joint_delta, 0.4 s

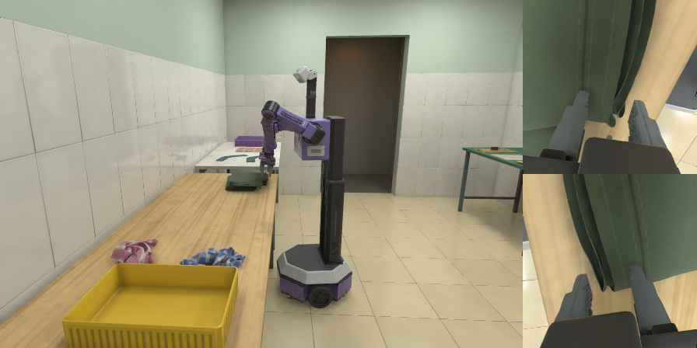R joints 90 65 70 141 -87 -85 13, 338 -169 72, 12 7 -99, 99 2 12, 42. L joints 123 2 52 121 -72 -50 32, 335 -26 72, 12 -7 -99, -99 -1 -12, 44. Torso joints 733. Base. Camera 478 2158 616, -5 -97 -24, -100 5 -1

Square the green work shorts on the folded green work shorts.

R484494488490470516497500 L487488486493474515512500 B500500500
